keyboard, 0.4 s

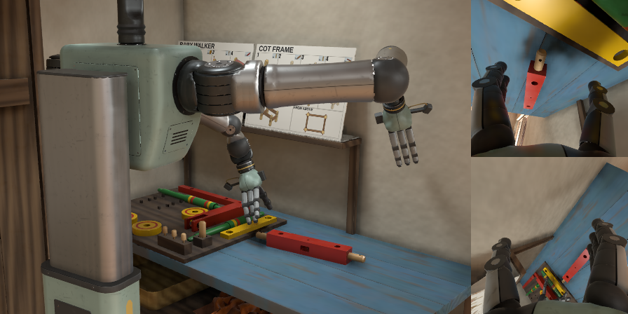R 487 351 1697, 34 78 53, -2 57 -82, 126, tips 0 -75 145, 23 74 147, 0 74 147, -23 74 147. L 89 633 1893, 34 93 -15, 36 1 93, 126, tips 0 76 145, 23 -74 147, 0 -74 147, -23 -103 129. Base. Camera 731, 0 23 97, 100 0 0

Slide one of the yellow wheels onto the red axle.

R> thumb 0 1 0 index 0 -1 0 middle 0 -1 0 ring 0 -1 0 L> a4 r1 q2 j1 thumb 0 -1 0 index 0 1 0 middle 0 1 0
